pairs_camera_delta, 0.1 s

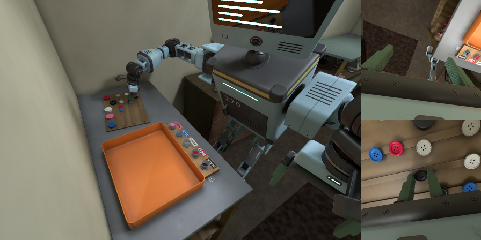R -319 -125 1061, -28 78 55, -35 -62 70, 27. L 244 162 327, -2 76 64, -62 -52 59, 110. Base. Camera 628, 3 -76 -65

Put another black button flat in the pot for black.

R: position x=+2 y=-9 z=-10 rotation rx=+0.1 ry=+0.3 rz=-0.4 grip=-5 | base forward=+0 left=+0 turn_left=+0.0
